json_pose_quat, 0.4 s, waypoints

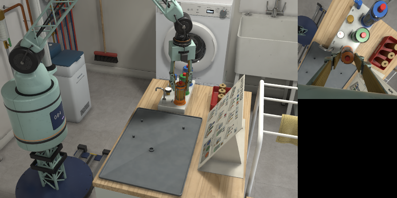R 761 226 150, 0 0 -100, 91 42 0, 59. Base. Camera 1035 -1215 1035, -25 79 -55, 96 29 -2
{"arm": {"position": [0.761, 0.226, 0.150], "rotation": [0.001, 0.539, 0.843, 0.002], "gripper": 0.059}, "base": [0.000, 0.000, 0.000]}

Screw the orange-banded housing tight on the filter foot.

{"arm": {"rotation": [0.002, 0.682, 0.732, 0.002], "gripper": 0.048}, "base": [0.000, -0.001, 0.000]}
